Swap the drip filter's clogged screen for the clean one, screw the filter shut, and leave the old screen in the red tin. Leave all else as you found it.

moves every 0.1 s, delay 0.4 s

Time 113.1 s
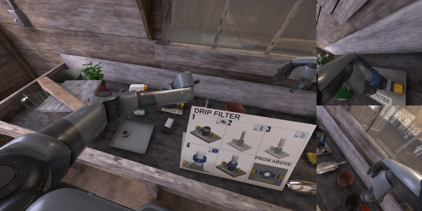C547 R625576351500600500490500600056t517511624i527583625m506583625r484583621e626550240 L520633393500600500533500406048t516485623i527419624m506420624r485426621e447576322 E516547

L500499499500546499500
L499499500500539499500
L499499500500536499500
L499499501500535500500
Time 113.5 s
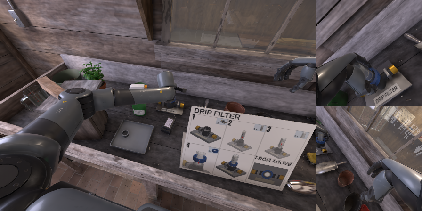C547 R625576351500600500490500600056t517511624i527583625m506583625r484583621e626550240 L519633393499600500453499412048t517484624i527418625m506420624r485426621e432570321 E516547

L499499501500536500500
L500499501500532499500
L500499500500518499500
hold
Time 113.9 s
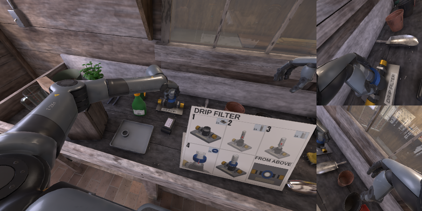C547 R624576351500600500490500600056t517511624i527583625m506583625r484583621e626550240 L518633393499600500411499454048t516483624i527418625m506419624r485426621e434566323 E516547

L499499499500501500500
hold
hold
Lt501492499i499506500m500504500
